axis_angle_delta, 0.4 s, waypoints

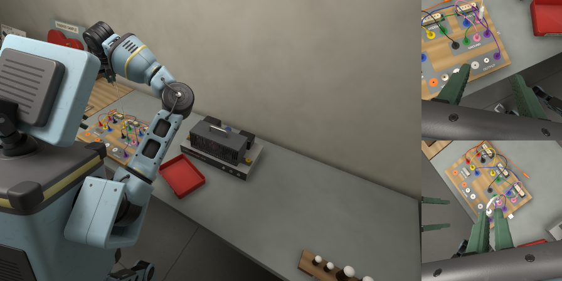R 494 0 445, 34 34 -87, 70 -71 0, 9. L 412 142 268, 34 -48 -81, -82 -58 0, 60. Base. Camera -185 -556 864, 70 16 -70, 22 -98 -1

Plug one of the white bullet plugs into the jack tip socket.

right position: -0.1 -0.1 0.0; rotation: 0.78 -0.63 -0.06 0.1; gripper: 0.0
left position: -0.1 -0.1 0.0
base: 1.6 4.1 -0.1
